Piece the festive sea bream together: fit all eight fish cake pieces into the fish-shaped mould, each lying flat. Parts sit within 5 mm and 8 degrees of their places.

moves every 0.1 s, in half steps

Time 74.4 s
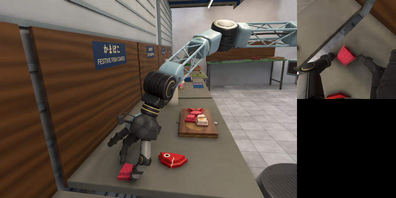C515 R475589375458588477451500587069t500453676i530625656m500544679r470625657e584490466

Rm500493500
Rt500504499m500493499
Rt500504499m500493499
Rt500505499m500492499
Rt500506498
hold
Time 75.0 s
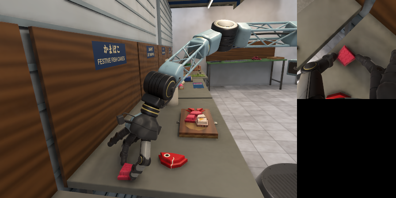C515 R475589375458588477451500587055t500459676i530626656m500538679r470626655e584490466

Rt500506498m500492498
Rt500506499m500492499
Rt500505500
hold
R502498500
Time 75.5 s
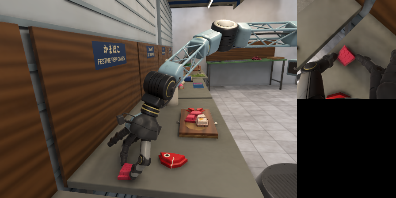C515 R475589375458588477451500587054t500460676i530626656m500537679r470626655e584490466

R502490500
R500476502
R503456506
R507442509
R512446514
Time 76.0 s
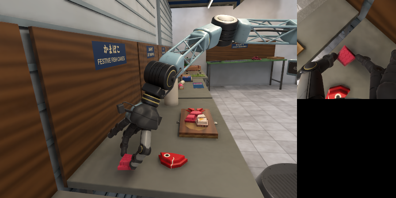C515 R476580376457588477452500587054t500460676i530626656m500537679r470626655e584484468

R514462516
R510482511
hold
R500500500
hold
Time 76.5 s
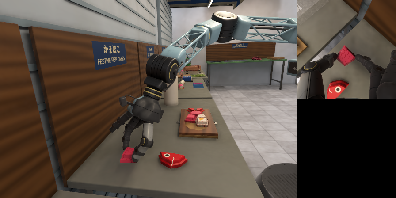C515 R478576378458588477451500587054t500460676i530626656m500537679r470626655e585480472

hold
hold
R509492509
R520482523
R537474547498498500500
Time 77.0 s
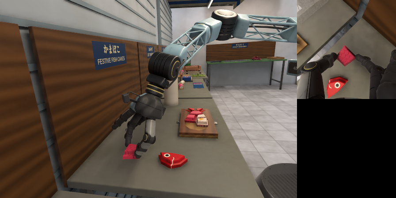C515 R481574382457587477451499587054t500460676i530626656m500537679r470626655e586478475

R554476567
R567482581500498498500
R571490587
R572496589500498498500e540458593
R572498589500496498500e544464593
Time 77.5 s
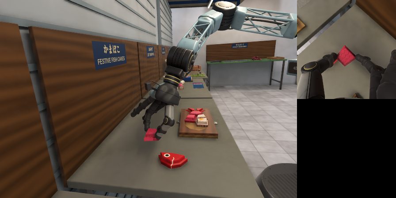C515 R498571403458587476450500587054t500460676i530626656m500537679r470626655e595464498

R574498588e545468586
R573500586e550464582
R573500586500498500500e554464577
R574500588e555468575
R572500589502498498500e559470574
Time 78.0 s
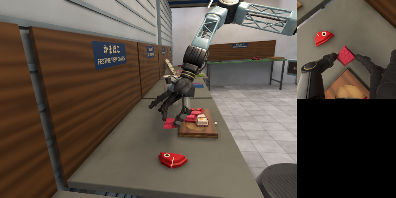C515 R518571426458587475448499586054t500460676i530626656m500537679r470626655e609454519

R571500587
R571502585500498498500
R569502583
R564506578500498498500e561482558
R556508567e554490551
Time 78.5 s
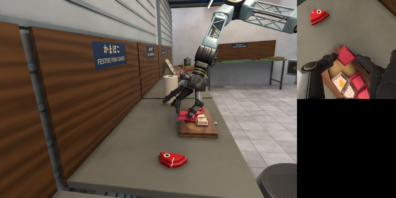C515 R536572448458587475447499585054t500460676i530626656m500537679r470626655e625447537

R547514558e544494540
R539516549e535498531
R530518536e524506523
R522520525
R510518513
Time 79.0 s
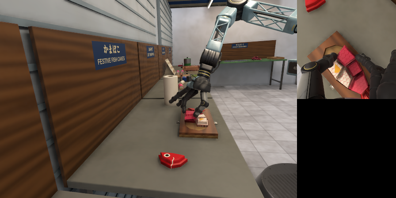C515 R544577458459588475447499585054t500460676i530626656m500537679r470626655e634447545

R505514503
R502508500502498500500
hold
R500498500500500500500
hold
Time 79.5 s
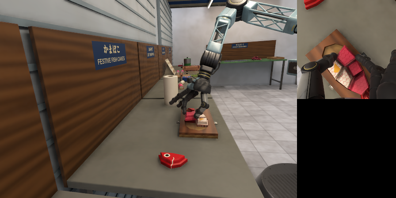C515 R545578459459588475446499584054t500460676i530626656m500537679r470626655e634448545

R500500500
R502508500501498504500
R502514502501498506500
R502518502
R500520500
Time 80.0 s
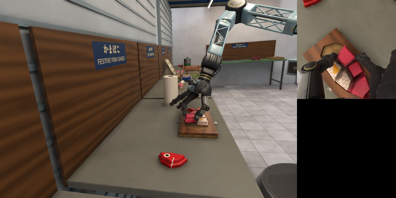C515 R545581459457587475446497584054t500460676i530626656m500537679r470626655e634451547

R500522500
R500522502
R500516500
R500510498
R500506500
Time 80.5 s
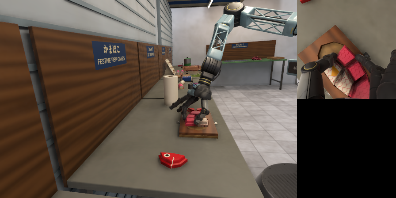C515 R545586459457587475446497584054t500460676i530626656m500537679r470626655e632456548

R502502500
hold
hold
R500498500t500492500m500505500
Rt500490500m500506500
Rt500489500m500506500
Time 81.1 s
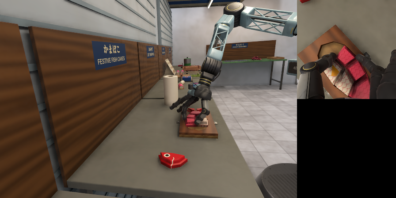C515 R545586459457587475446497584062t500455676i530626656m500540679r470626655e632456548

R500500500t500495500
Rt500501500m500501500
Rm500499500
hold
hold
Rm500500499
Rt500501500
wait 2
R500490500t500498500i500499501m500505500r500498502
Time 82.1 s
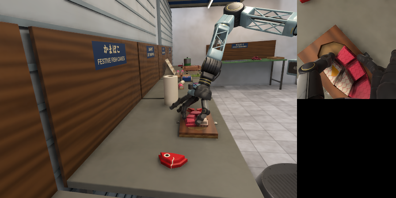C515 R545586459457587475446498584067t500453676i530626656m500543678r470626655e632456548

R500478498t500494500m500508500e508486501
R497458490500498502500t500491500m500511500
R489446477t500490500m500510500
R474450449504496499500
R462464423510492499500e448466433
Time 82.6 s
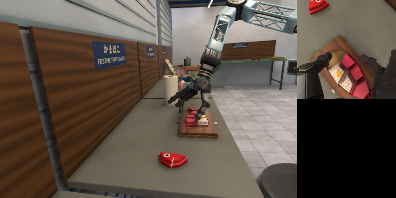C515 R541574451457587475443496582090t500443676i530625656m500556678r470625657e631447543

R454478408512488500500e434486425
R454486408510488501500e435498427
R454494406506486499500e435508427
R454498406504486499500e439518432
R454500406502486498500e442528438
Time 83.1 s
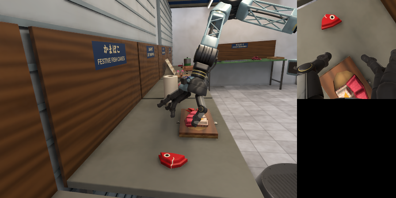C515 R529572426461589476434491574091t500442676i530625656m500556678r470624657e614447523

R454500408500484498500e447536443
R452500408498484498500e450544449
R454504408495484497500
R454506410492484497500
R458512417490484497500
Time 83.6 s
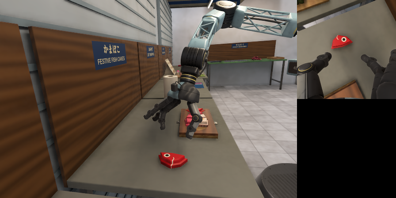C515 R516573401469589467423496564091t500442676i530625656m500556678r470624657e600461509

R463518429492488499500
R469524442494492499500
R479526457
R486526472
R492522487498500502500
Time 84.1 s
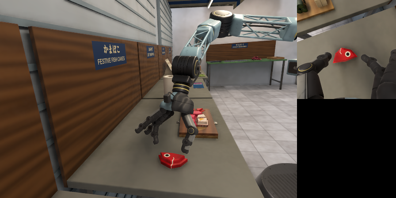C515 R510580389472588463420499559091t500442676i530625656m500556678r470624657e593473500

R497516494
R500508502
hold
hold
hold
R502508500
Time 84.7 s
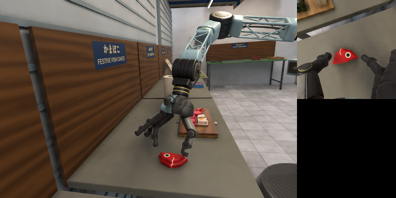C515 R510581388471588462420499559091t500442676i530625656m500556678r470624657e593475500

R502520500
R500532502
R500536502
R502528500
R500516500
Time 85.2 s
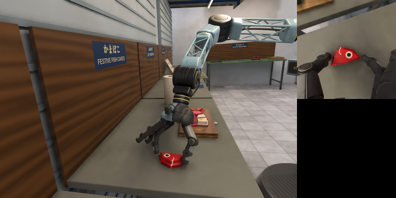C515 R510589388471588462419499559091t500442676i530625656m500556678r470624657e592479499

hold
R500500500500502498500
hold
R500500500500500500500
Rt500508500i500501499m500492500r500502498
hold
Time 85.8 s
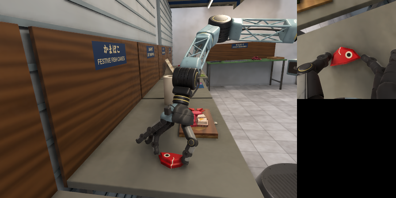C515 R510589389472588462420500560089t500443676i530625656m500555678r470625657e592479499

Rm500493500
Rt500503500m500494500
Rt500503500m500494500
Rt500504500m500493500
Rt500506499m500493499
Rt500507499m500492499
Rt500508499
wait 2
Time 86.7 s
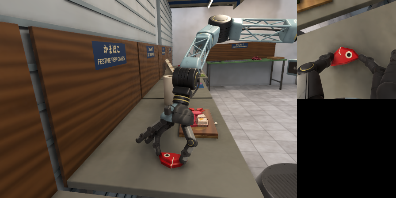C515 R510589389471588462420500560074t500450676i530626656m500547678r470626655e591479499

R500488500
R500476502
R505454505
R507440509
R510446515500498500500
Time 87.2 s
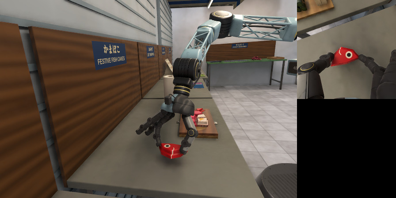C515 R511579390471588462420499560074t500450676i530626656m500547678r470626655e593474501

R511464519
R508484513
hold
hold
hold
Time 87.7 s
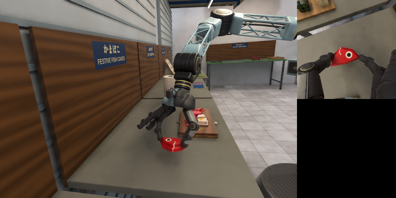C515 R513576392472588462419500559074t500450676i530626656m500547678r470626655e595471504

R508490511500498500500
R516482524500496500500
R529476548500494500500
R544478568500494500500
R555482583498492500500
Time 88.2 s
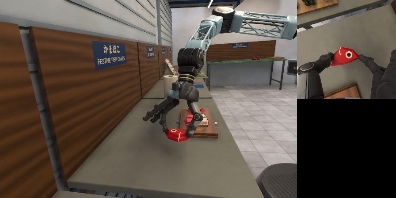C515 R520572404473588461417499556074t500450676i530626656m500547678r470626655e601467514

R557488589498490498500
R558496593500490498500
R558500593502492498500
R559502588500492498500
R557504585500490498500
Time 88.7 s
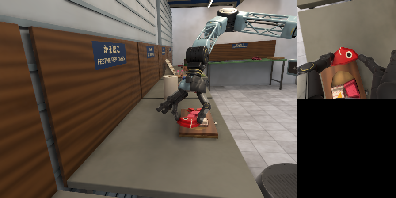C515 R536571427476588459413499549074t500450676i530626656m500547678r470626655e617464536

R550508578500492498500
R544510568500494498500
R537512557500494500500
R531514548
R523518535
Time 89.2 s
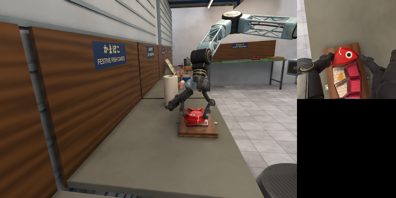C515 R546574443478588458410499545074t500450676i530626656m500547678r470626655e631467551

R516520524
R508518515502500498500
R503512506
hold
R500502500
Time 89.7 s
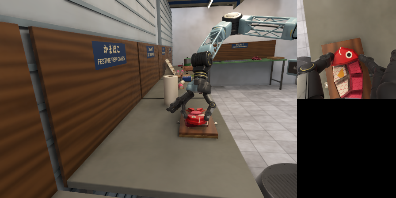C515 R548578446479588458410499545074t500450676i530626656m500547678r470626655e632468553

hold
hold
R502506498
R504514497498502500500
R504518499
R502518500
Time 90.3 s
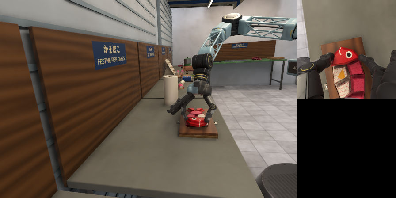C515 R548580446478588458411500545074t500450676i530626656m500547678r470626655e632470553

R500518500500500502500
R500520500
R500516500
R500510500
R500504500
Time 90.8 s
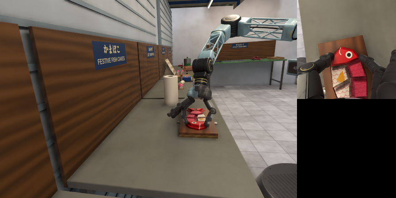C515 R548585446477588458411499545074t500450676i530626656m500547678r470626655e631472553

hold
hold
Rt500489500m500507500
Rt500487500m500508500
Rt500487500m500508500
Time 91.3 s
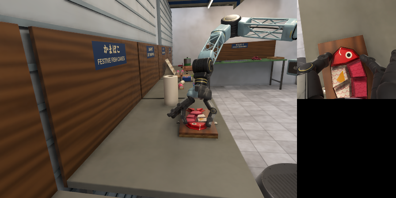C515 R548585446477588458411499545088t500442676i530626656m500553678r470626655e631472553

Rt500496500m500502500
Rt500502500m500499500
Rt500504500m500498500
Rt500504500
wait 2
R500492500
R500480500
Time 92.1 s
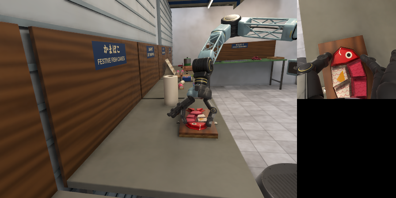C515 R548584446477588458411499545087t500443676i530626656m500553678r470626655e631471553

R500460500
R504442499
R514426500
R527420502
R539424504
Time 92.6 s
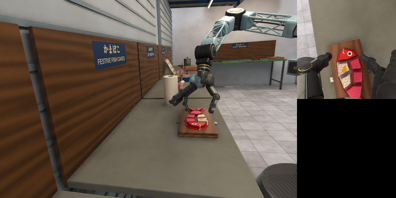C515 R552566446477588458411498546087t500443676i530626656m500553678r470626655e637462554

R549434503
R549450503
R541464504
R529476502
R516486502
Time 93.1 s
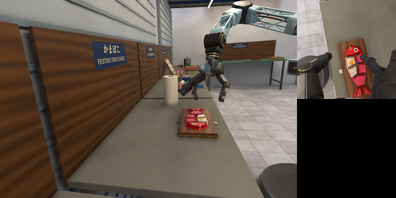C515 R563556447477588458411498546087t500443676i530626656m500553678r470626655e647452557

R508494499
R502498500
hold
hold
hold
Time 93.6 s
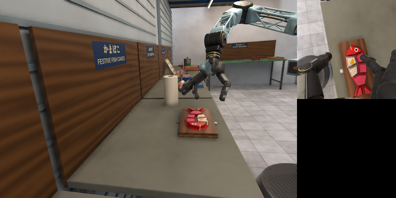C515 R563555447477588458411499545087t500443676i530626656m500553678r470626655e648451557

hold
hold
hold
hold
hold
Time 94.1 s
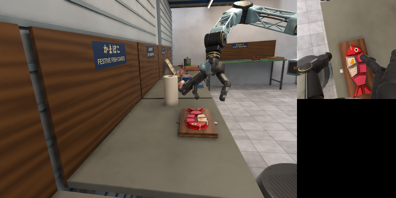C515 R563555447477588458411499545087t500443676i530626656m500553678r470626655e648451557

done
